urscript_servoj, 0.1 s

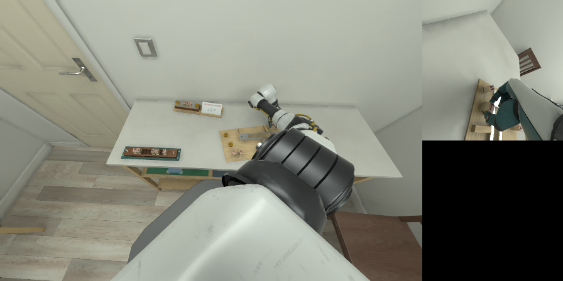R joints -2 54 62 33 -103 116, 165 -676 38, -15 22 -96, -80 -60 -1, 8, tips 15 30 124, 16 62 125, 7 44 71, -10 40 63, -21 39 57. Torso joints 420. Base. Head -43 58. Camera 43 -53 708, 38 -35 -85, -68 -73 0
servoj([-0.0275, 0.9410, 1.0824, 0.5741, -1.7922, 2.0253])
rq_move(233)
set_thumb([0.015, 0.030, 0.124])
set_index([0.016, 0.062, 0.125])
set_middle([0.007, 0.044, 0.071])
set_ring([-0.010, 0.040, 0.063])
set_little([-0.021, 0.039, 0.057])
set_torso([0.420])
set_base([0.000, 0.000, 0.0000])
set_head([-0.7464, 1.0176])

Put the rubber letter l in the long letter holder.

servoj([-0.1390, 1.0399, 1.2361, 0.7068, -1.8275, 2.0987])
rq_move(255)
set_thumb([0.016, 0.041, 0.121])
set_index([0.017, 0.052, 0.122])
set_middle([0.007, 0.044, 0.068])
set_ring([-0.010, 0.040, 0.061])
set_little([-0.020, 0.040, 0.055])
set_base([0.000, 0.000, -0.0002])
